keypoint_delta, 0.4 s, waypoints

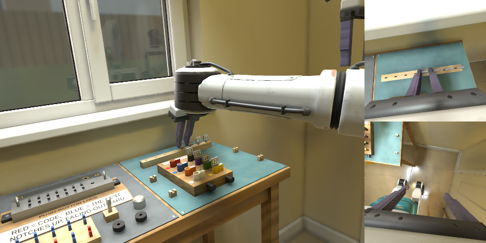R 510 29 740, 0 100 0, 84 0 55, 128. L -24 272 858, -23 90 36, 83 0 55, 23. Base. Camera 1174, -2 22 98, 100 9 0

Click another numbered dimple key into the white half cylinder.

R500500500 L500484500480500487519500513 B500500500
